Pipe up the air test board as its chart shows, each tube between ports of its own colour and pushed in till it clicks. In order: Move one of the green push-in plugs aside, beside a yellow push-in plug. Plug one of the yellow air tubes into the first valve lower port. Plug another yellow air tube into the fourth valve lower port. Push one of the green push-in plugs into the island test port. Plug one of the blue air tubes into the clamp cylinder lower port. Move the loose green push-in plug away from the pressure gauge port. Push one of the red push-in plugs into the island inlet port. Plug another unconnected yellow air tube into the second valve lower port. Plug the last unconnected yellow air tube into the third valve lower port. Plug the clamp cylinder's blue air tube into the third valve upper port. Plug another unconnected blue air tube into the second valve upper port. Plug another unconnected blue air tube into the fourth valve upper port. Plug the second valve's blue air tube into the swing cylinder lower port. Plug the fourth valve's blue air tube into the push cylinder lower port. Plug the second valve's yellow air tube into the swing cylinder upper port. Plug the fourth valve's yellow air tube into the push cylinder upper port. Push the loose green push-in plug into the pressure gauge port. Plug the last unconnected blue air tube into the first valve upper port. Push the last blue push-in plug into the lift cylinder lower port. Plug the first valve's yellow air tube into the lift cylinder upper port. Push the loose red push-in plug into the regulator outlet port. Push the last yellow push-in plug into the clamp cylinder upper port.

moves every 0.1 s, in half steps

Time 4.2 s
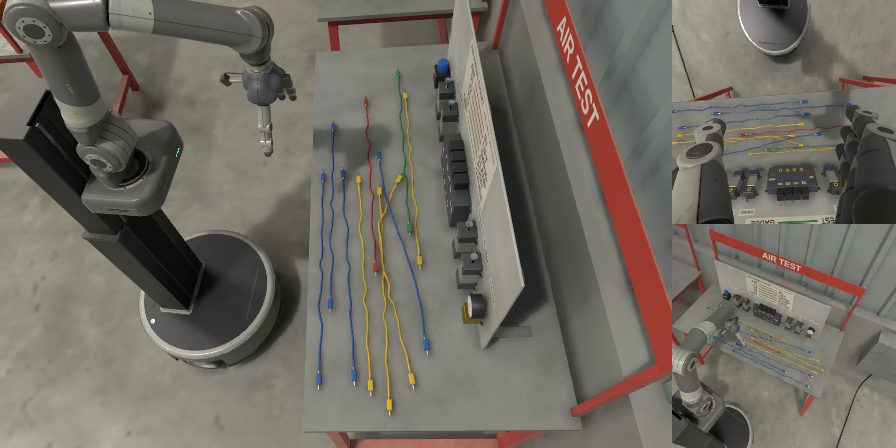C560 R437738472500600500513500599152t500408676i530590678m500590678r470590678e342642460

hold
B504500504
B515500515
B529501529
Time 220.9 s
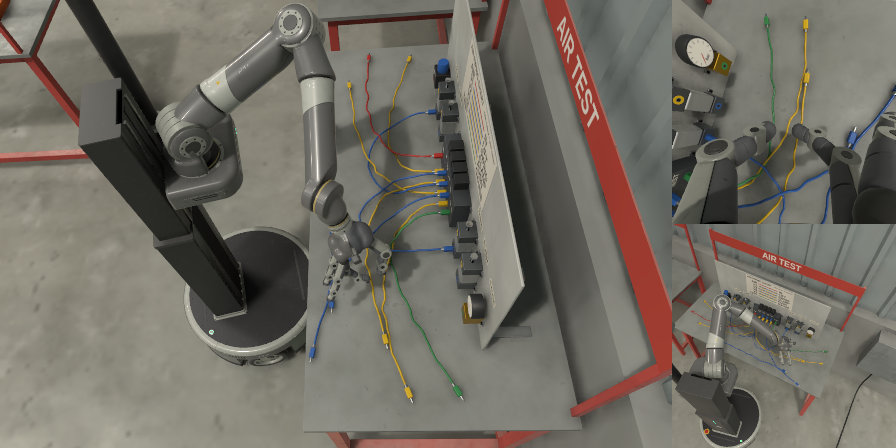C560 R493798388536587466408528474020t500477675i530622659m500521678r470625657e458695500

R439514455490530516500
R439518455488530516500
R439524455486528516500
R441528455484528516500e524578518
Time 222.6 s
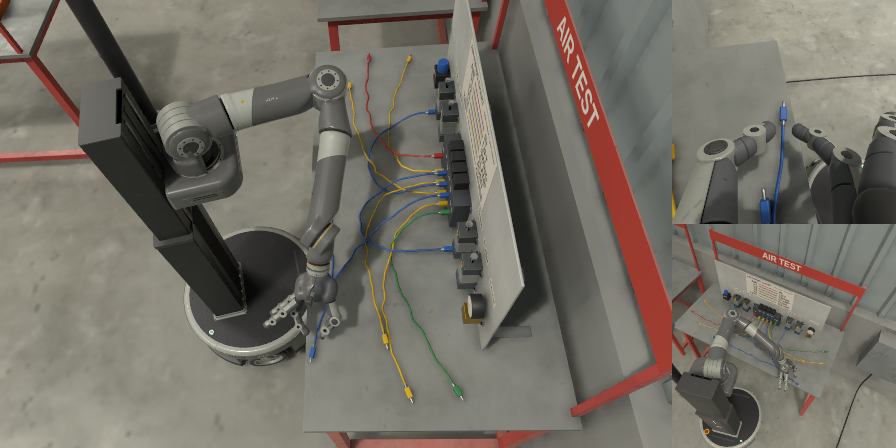C560 R454824360486575436402501522020t500477675i530622659m500521678r470625657e470740498

R494518476
R492528470
R494532470500498500500
R494532478
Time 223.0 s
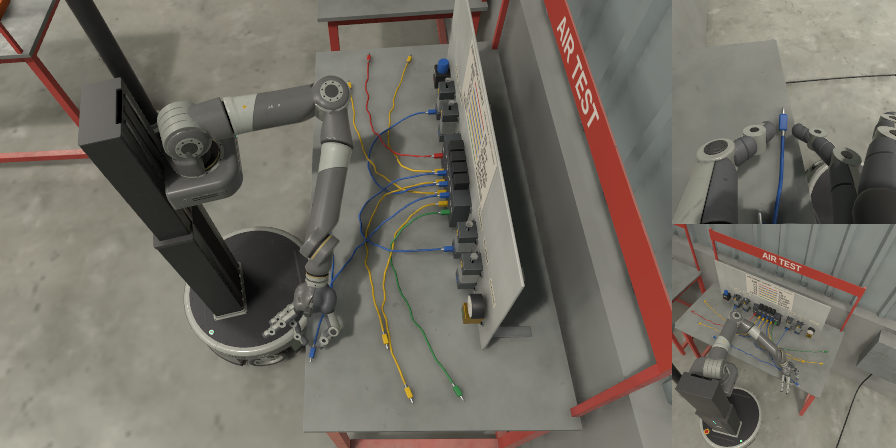C560 R452829354486575436402500522020t500477675i530622659m500521678r470625657e472745491

R498530488500498500500
R498524494
R500516498
hold
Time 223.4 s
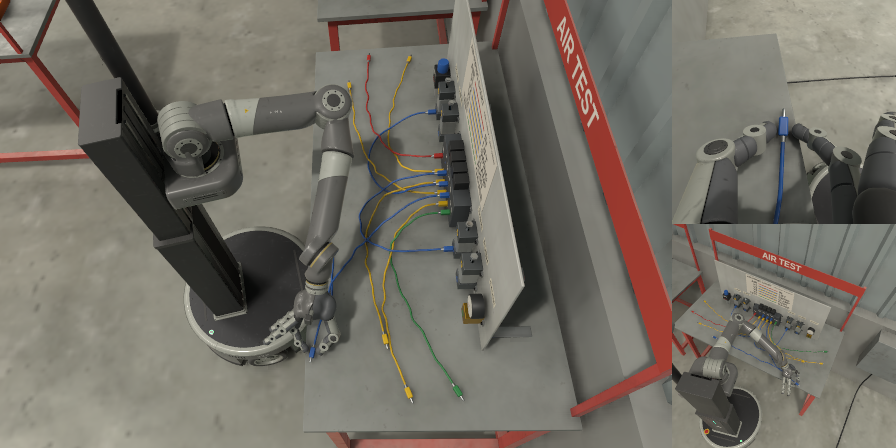C560 R452834352486575436402500521020t500478675i530622659m500521678r470625657e472749489

Rt500499501
hold
hold
Rt500503501m500496500
R500506500
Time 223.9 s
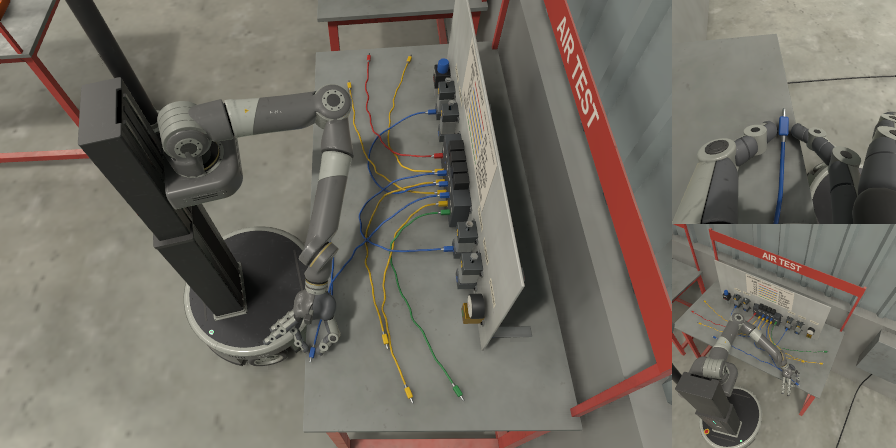C560 R452834352487575435402501521017t500479676i530622659m500519678r470625657e472749489

Rt500504500m500496500
Rt500505500m500495500
Rt500505500
Rt500505500m500495500
Rt500506498i500502498m500491497r500499501
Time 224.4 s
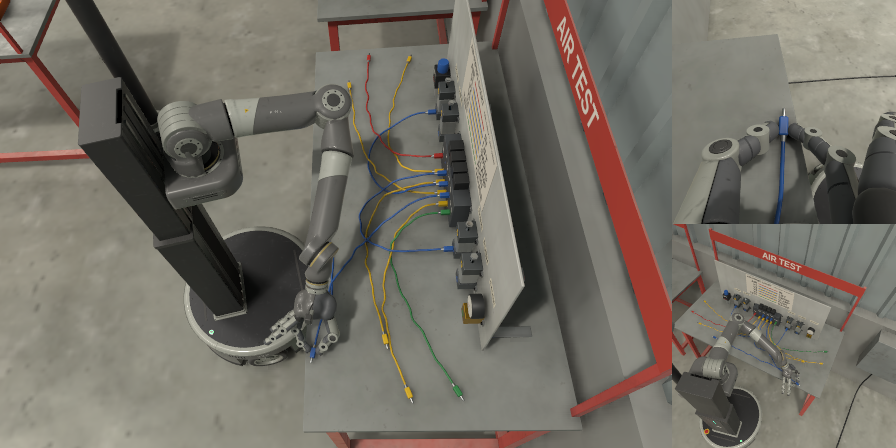C560 R453834352487575435402501521011t500481676i530622659m500515679r470625657e472749489

Rt500517492i500499501m500474487r500496503
Rt500528485i500495504m500460475r500492506
Rt500530483i500492506m500458472r500493506
Rt500530484i500491507m500457472r500492506
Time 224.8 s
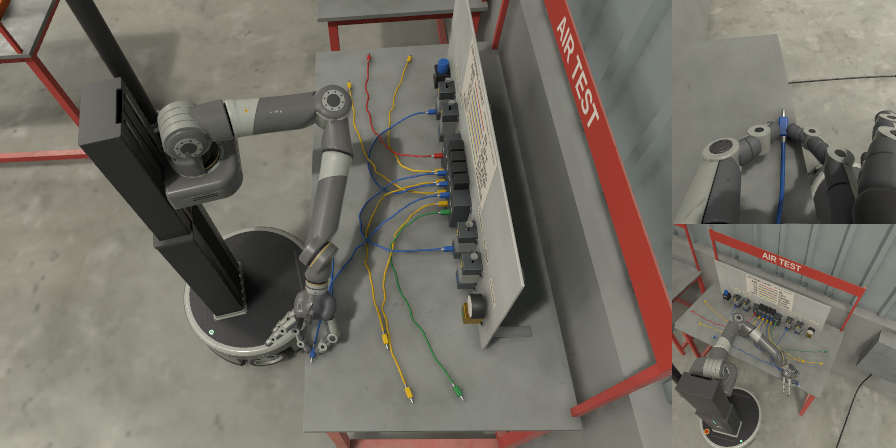C560 R452834352487575435402501521007t500483675i530617664m500513677r470618662e472749489

Ri500492506r500492506
Rt500529485i500492505r500492506
Rr500492505
Ri500495503r500492505
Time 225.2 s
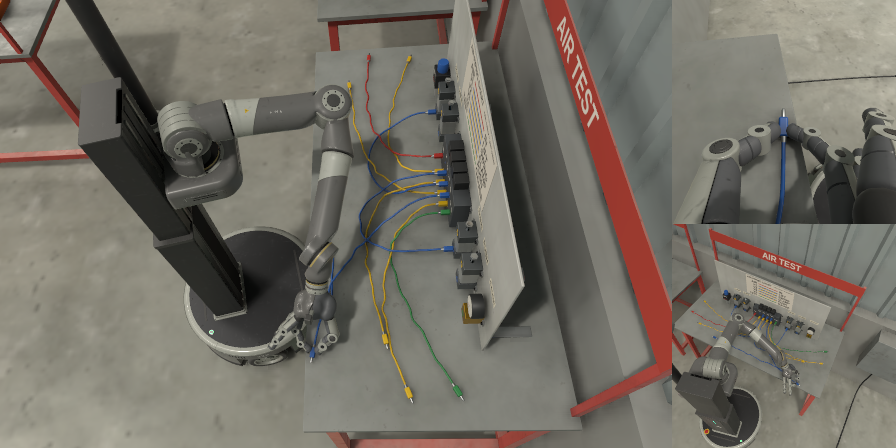C560 R452834352487575435402501521006t500483675i530607671m500513677r470609669e472749489

Ri500516488r500513490
Rr500517488
Ri500515488r500515488
Ri500509493r500509492
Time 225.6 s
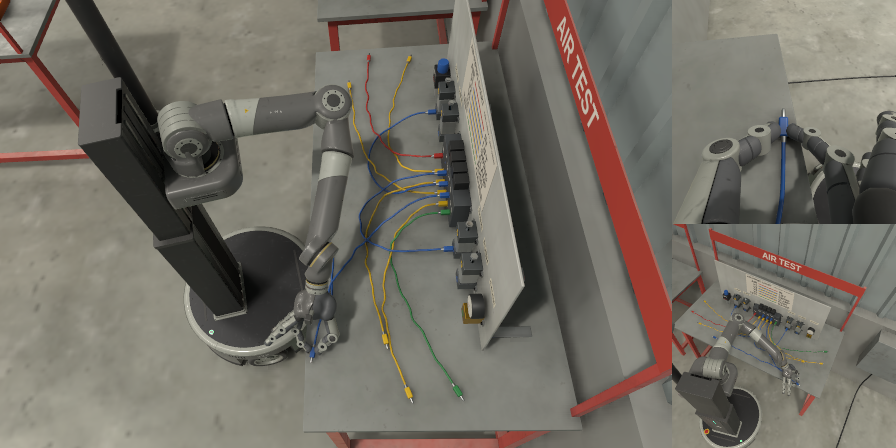C560 R452834352487575435402501521006t500483675i530621660m500513677r470622660e472749489

hold
Rr500506494
Rr500504496
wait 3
R500486502502494502500
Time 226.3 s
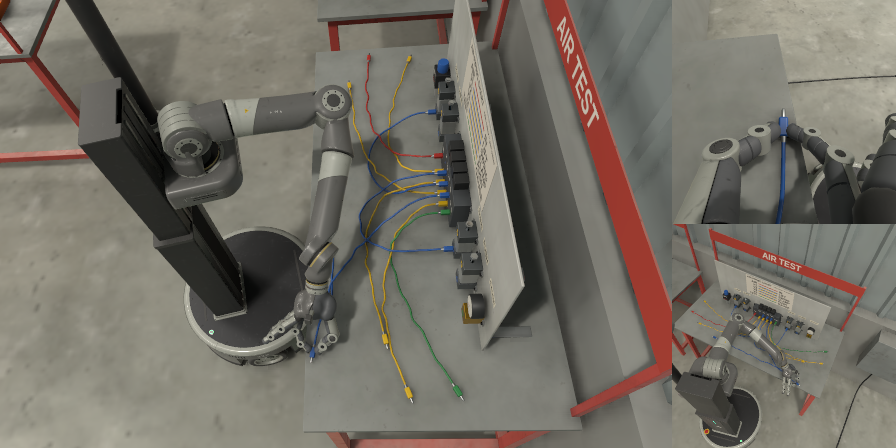C560 R452834352487575435402501521006t500483675i530626656m500513677r470624658e472749489

R506466506502488502500e498488512
R520450512500482500500
R534448520500474500500
R550454527500468500500
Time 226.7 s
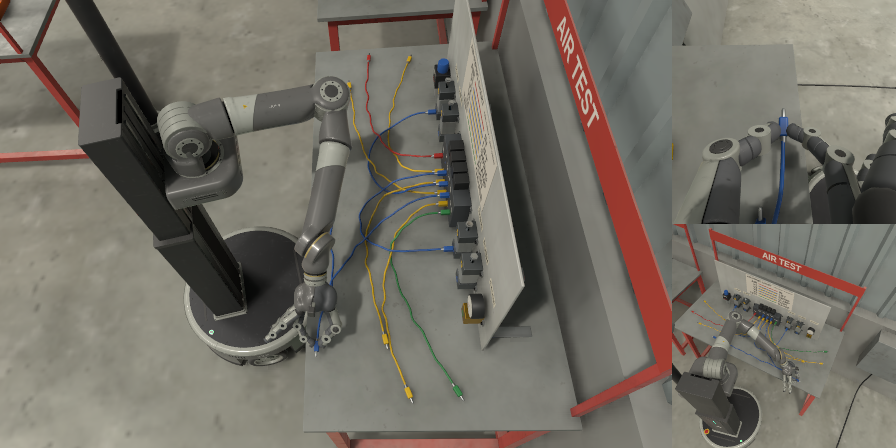C560 R457825355496575435400500507006t500483675i530626656m500513677r470624658e471745494

R560464533500466500500
R566472535500464500500
R566478535500464500500
R566482535500464500500
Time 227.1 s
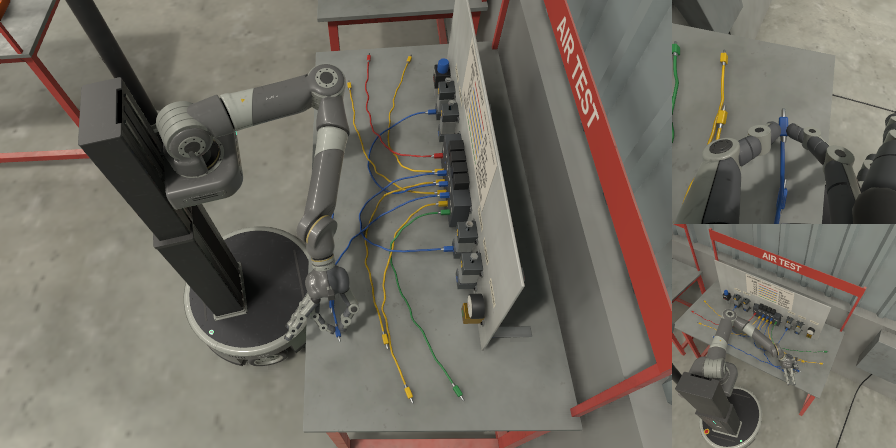C560 R471818363513575436402499479006t500483675i530626656m500513677r470624658e468744503

R566484535500464498500
R566490535502464498500e492510518
R564494533502464500500
R564496533500464500500
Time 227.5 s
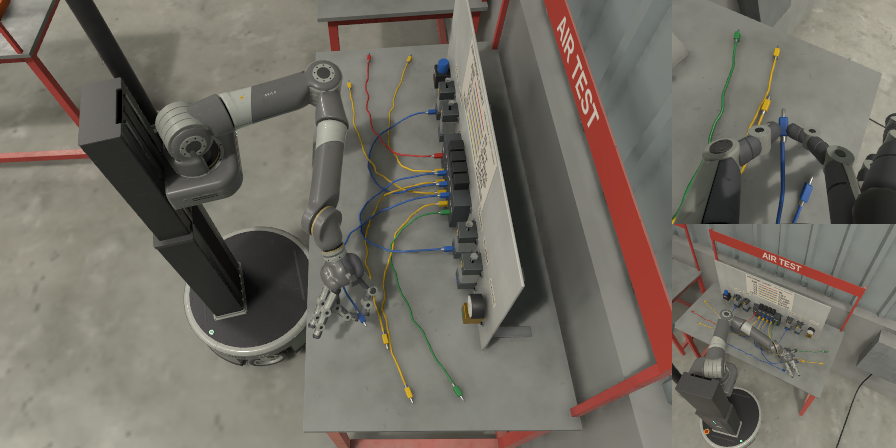C560 R487816370530576442412500453006t500483675i530626656m500513677r470624658e466745507

R562496533500464498500
R562498531500464498500
R562498531502464500500
R564498531502464500500e504506490
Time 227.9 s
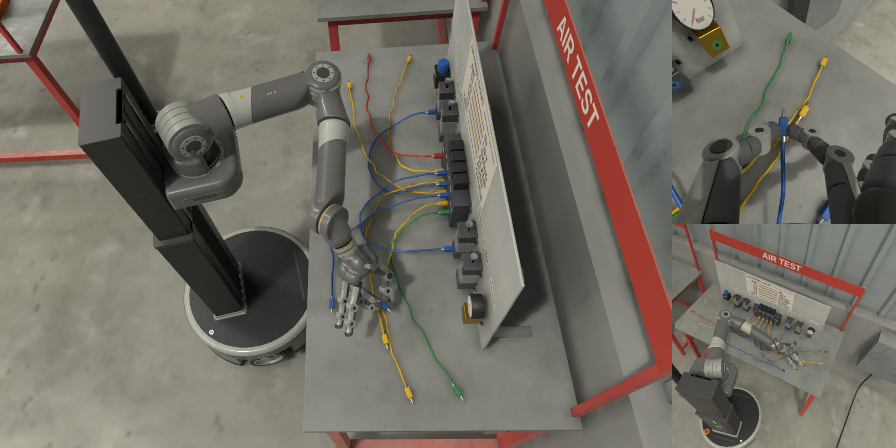C560 R501815378545576453428499430006t500483675i530626656m500513677r470624658e466746508

R564496531500462498500
R564498533500462498500
R566498533502464500500
R566498533502464500500
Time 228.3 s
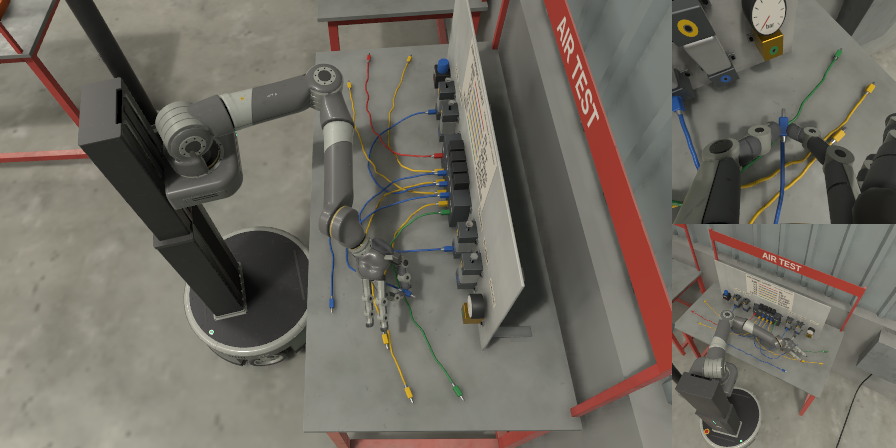C560 R516814385557576468451499413006t500483675i530626656m500513677r470624658e467746505

R566500533502464500500e510498476
R566504531502464500500e510506474
R564510529500464498500
R560520525500468498500
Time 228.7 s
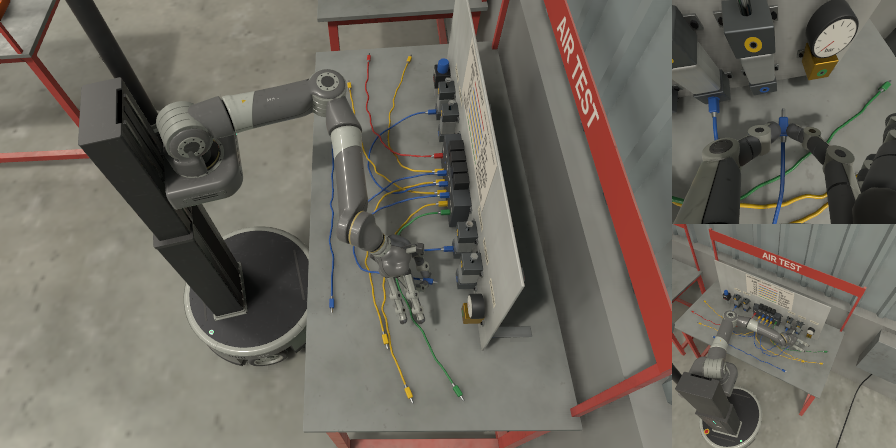C560 R531815393563576485477499403006t500483675i530626656m500513677r470624658e469746499

R554530519502474500500
R540534512502482500500
R524532506500488498500
R510518502500494498500
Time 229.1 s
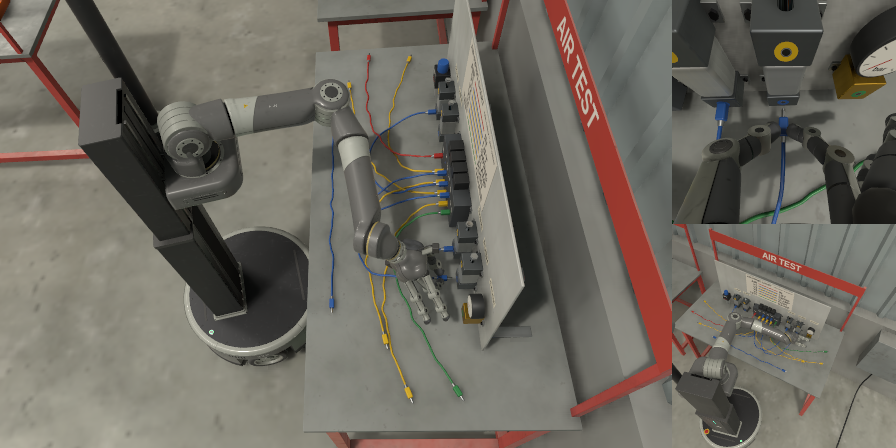C560 R541822396565576495493500400006t500483675i530626656m500513677r470624658e471749493

hold
hold
R504500500
R510502498500498500500
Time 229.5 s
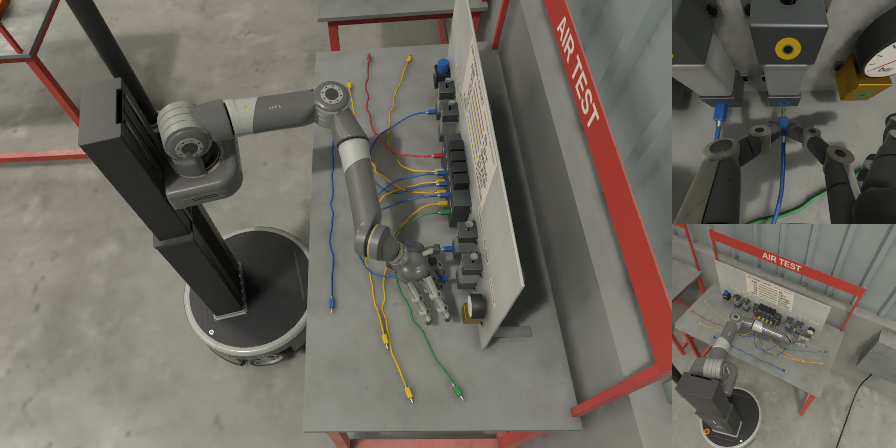C560 R541823396565576496493500400006t500483675i530626656m500513677r470624658e471749492

R512502498e500508496
R512500498
R510498500
R508498500
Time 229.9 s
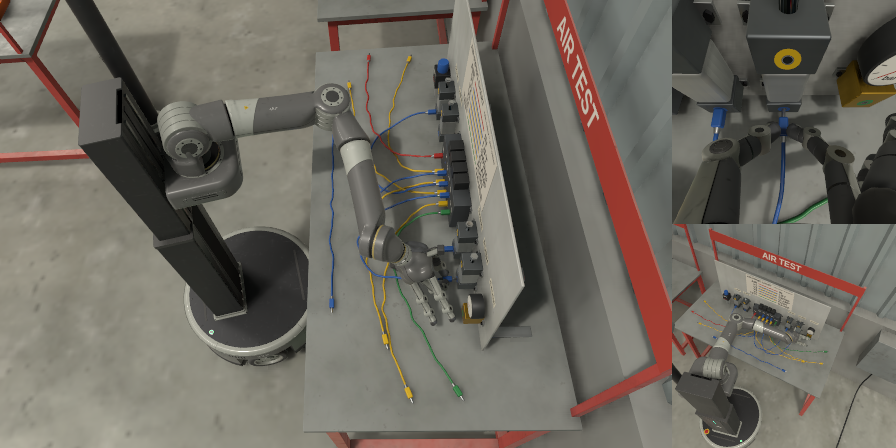C560 R544823396565576496494500400006t500483675i530626656m500513677r470624658e472750491

R508500500
R508500500
hold
hold
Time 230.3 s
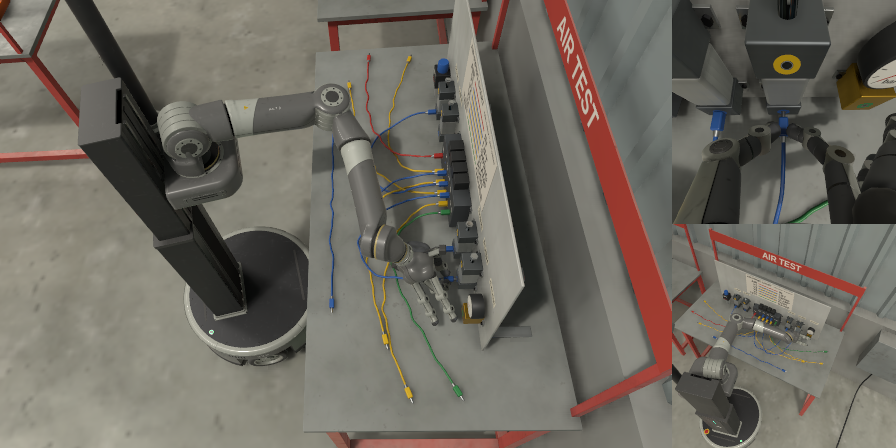C560 R545823396565576496494500400006t500483675i530626656m500513677r470624658e472750490

R512502500
R518504500
R520504500
R522502502
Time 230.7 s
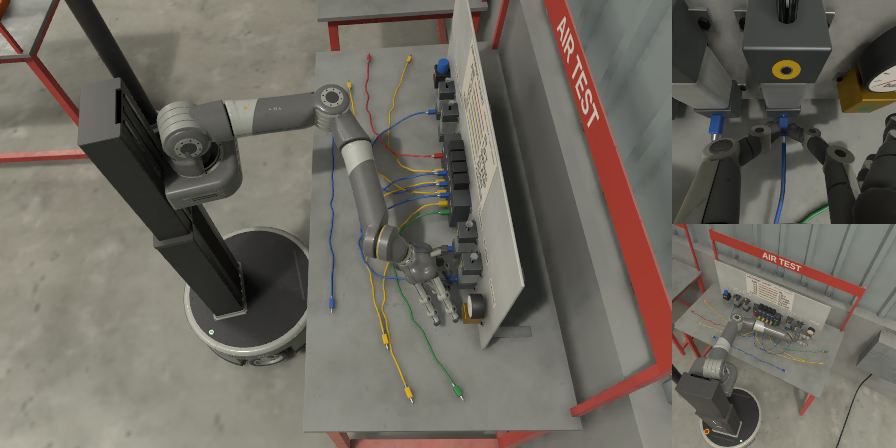C560 R546823395565576496494500400006t500484675i530626656m500513677r470624658e472750490

R524502502
R520504500
R518502502
R520502502
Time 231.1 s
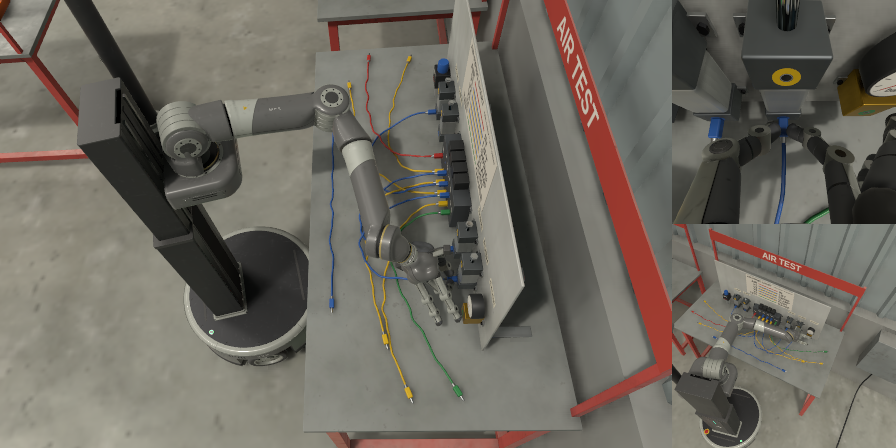C560 R547823395565576496494500400006t500484675i530626656m500513677r470624658e472750489

R518502502
R514502502
R510502502
R504502502
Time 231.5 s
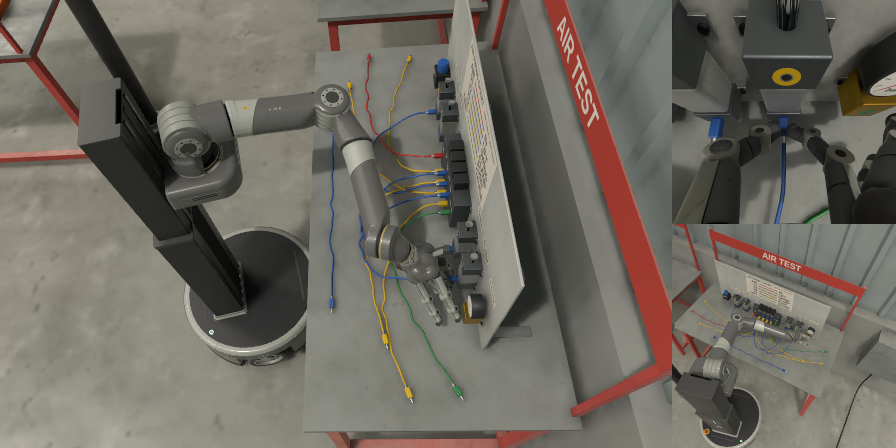C560 R547823395565576496494500400006t500484675i530626656m500513677r470624657e472750489

R500502502e498508504
R496502502
R496502502
hold
hold
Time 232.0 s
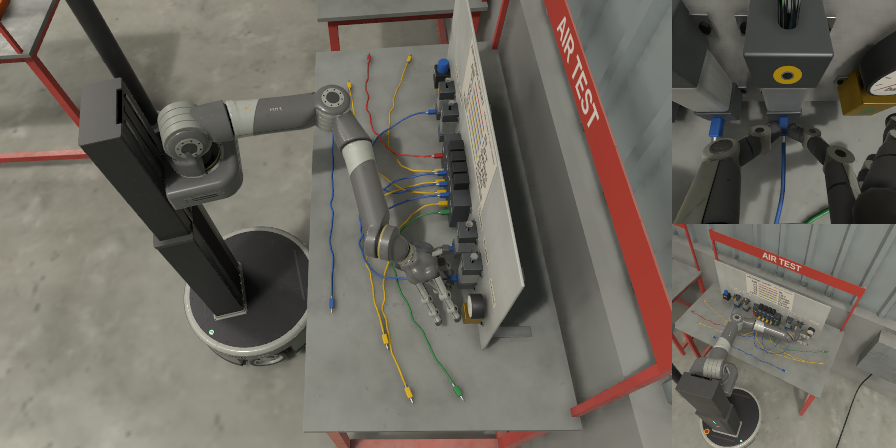C560 R547823396565575496494500400006t500484675i530626656m500513677r470624657e472751490

Rt500515494m500476489r500502498
R498500502t500501500m500499500r500501500
R500500502t500499500m500501500
R500500500t500497500m500502500
R500498500t500496499m500502499r500498502
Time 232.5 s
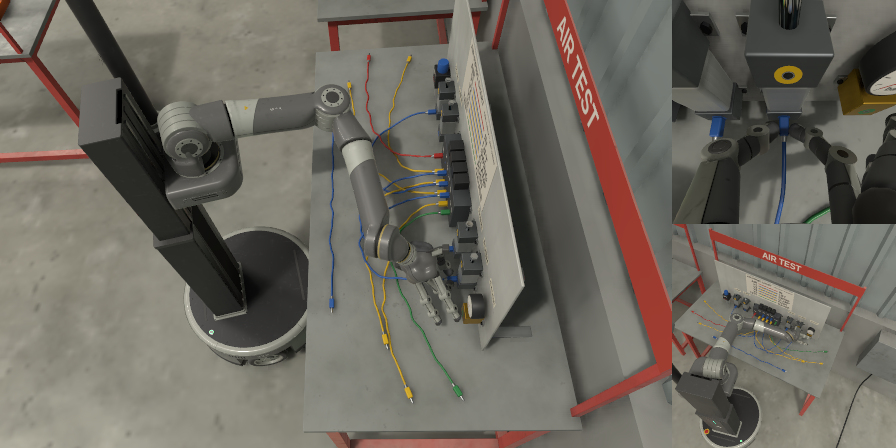C560 R547823396565576496494500400012t500481675i530626656m500517678r470624657e472750490

R498494500
R490480500500504498500t500499500
R482464498500508494500m500502500r500501499
R470448496502512492500t500499501i500499501m500503501r500502498e496476524
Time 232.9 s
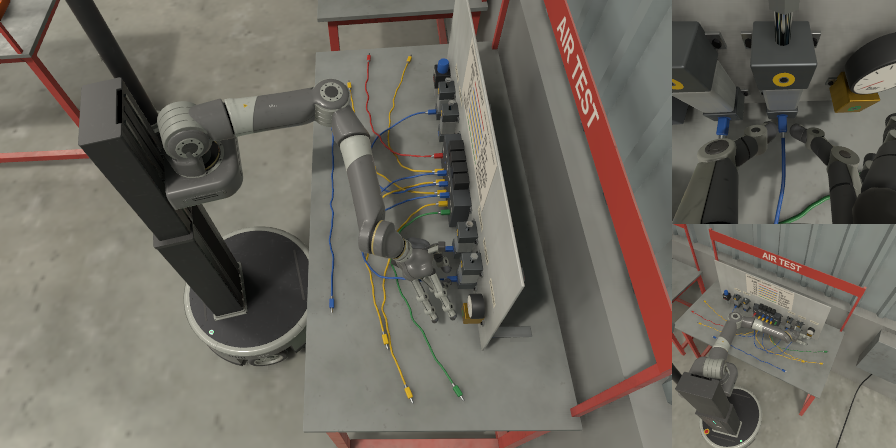C560 R544817395567574493490501401016t500479675i530626656m500519677r470623659e471748492

R462438494504518490500e494472528
R460442490508524490500t500498501e494466526
R464450490512526492500r500501499e498464522
R472464488516528494500
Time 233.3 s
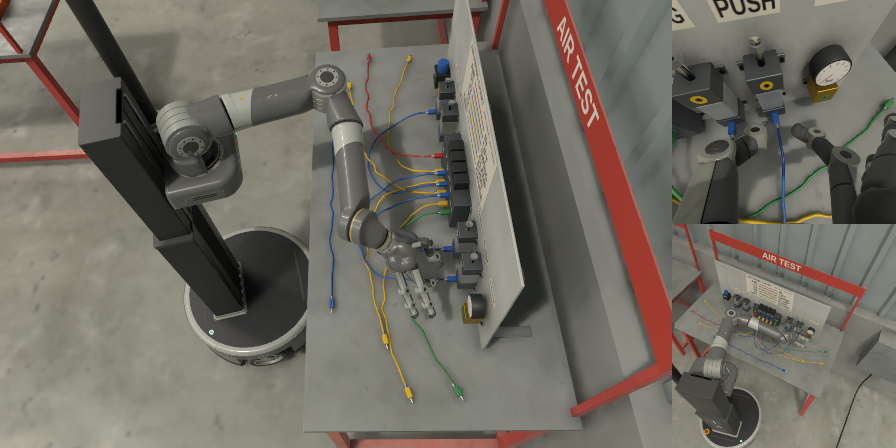C560 R535805393570570486471509405019t500478676i530625656m500520678r470624657e470741498

R480478490518530494500
R482484492520530496500
R482484492520530496500
R482484490520530498500e496474508
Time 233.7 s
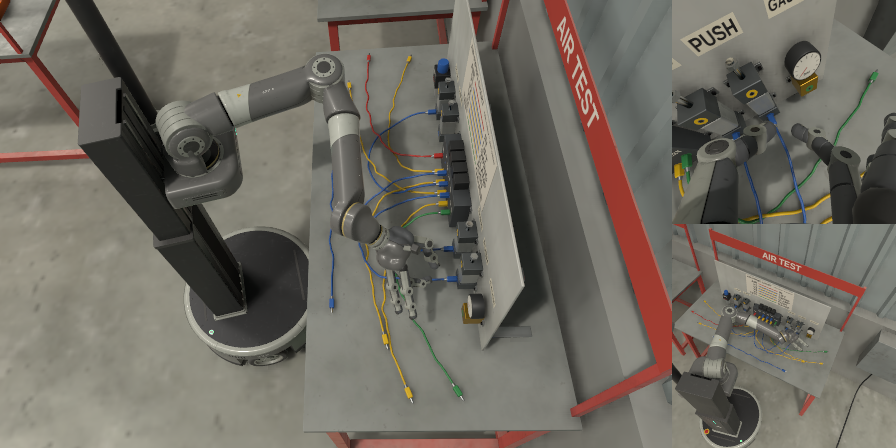C560 R531801391569570480451525417020t500477676i530625656m500520678r470625657e469733500

R480484488520528498500e498478502
R478486486518530500500
R478488484516530502500
R476490484514530504500
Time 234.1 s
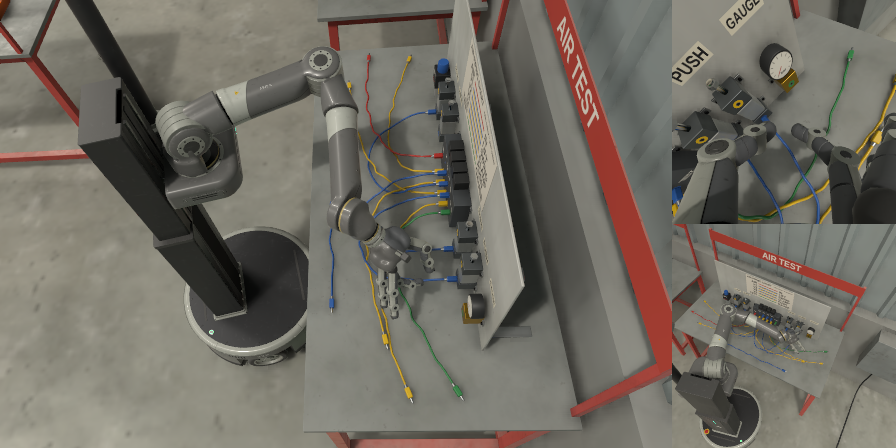C560 R527799388565572475435535432020t500477676i530625656m500520678r470625657e469728500

R474492482514532506500
R474496480510534508500
R472500478506534512500e496504510
R472506478502532514500
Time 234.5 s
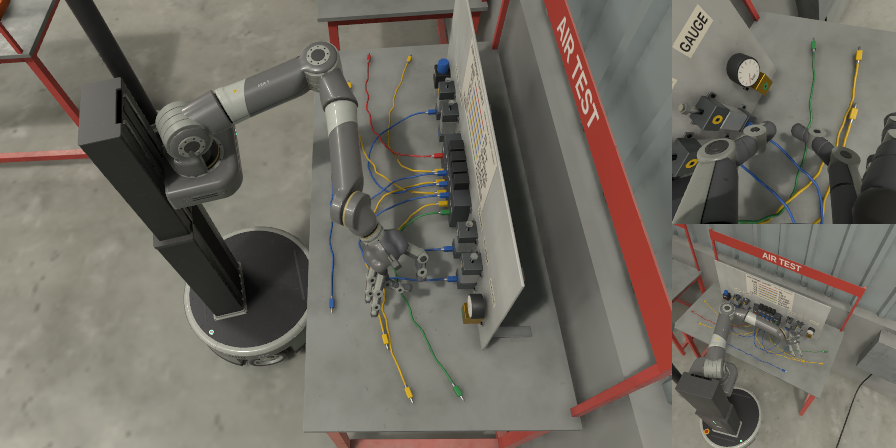C560 R520798383550579465417534457020t500477676i530625657m500520678r470625657e468725502

R472512476496532516500
R470520476492532518500
R472526478490530518500
R474534478486528518500
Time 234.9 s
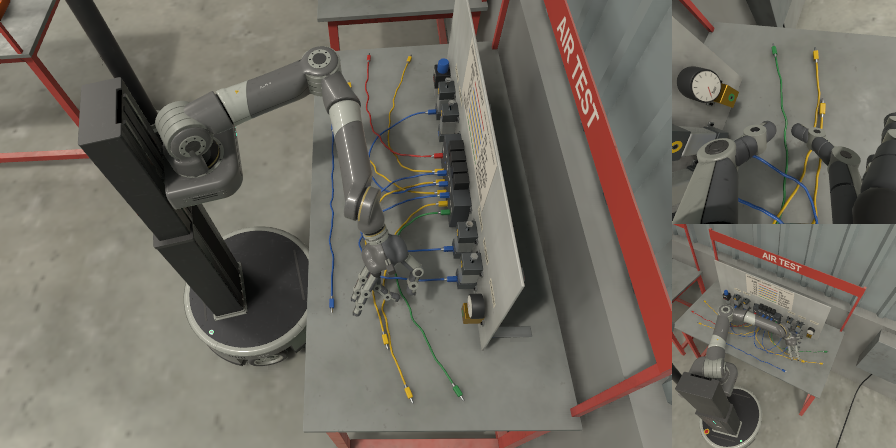C560 R513803377530582451405521477020t500477676i530625657m500520678r470625657e467732505

R472540476484528518500e494576518
R474546478482526518500e492590512
R476552480482526518500e490592506
R476558482486522514500e490584498
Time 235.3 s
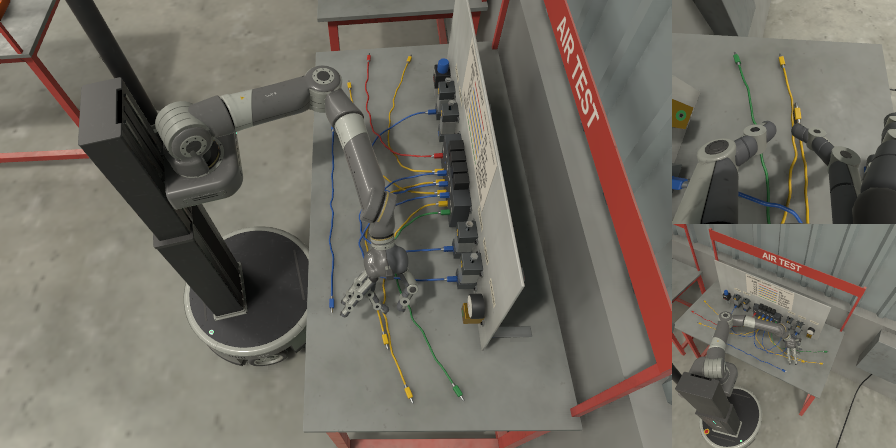C560 R507814372508577437400506494020t500477676i530625657m500520678r470625657e466750507

R476560482490516512500
R478552484496510508500
R486538490500504504500
R494520496
